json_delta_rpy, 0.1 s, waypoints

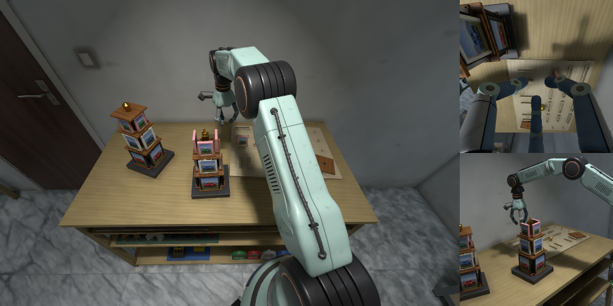R 609 -196 243, -3 -2 -100, 43 -90 0, 32, tips 0 -24 147, 21 12 147, -21 12 146. Base. Head -34 47. Camera 35 166 764, 56 -38 -74, -56 -83 0

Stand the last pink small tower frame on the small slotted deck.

{"arm": {"position": {"x": 5.9, "y": -44.7, "z": -42.0}, "rotation": {"roll": -2.0, "pitch": -2.9, "yaw": 16.1}, "thumb": {"thumb_x": 0.0, "thumb_y": -0.1, "thumb_z": 0.0}, "index": {"index_x": 0.0, "index_y": 0.1, "index_z": 0.0}, "middle": {"middle_x": -0.1, "middle_y": 0.1, "middle_z": 0.0}}, "base": {"forward": -0.2, "left": -0.4, "turn_left": 0.0}, "head": {"pan": 0.6, "tilt": -0.1}}
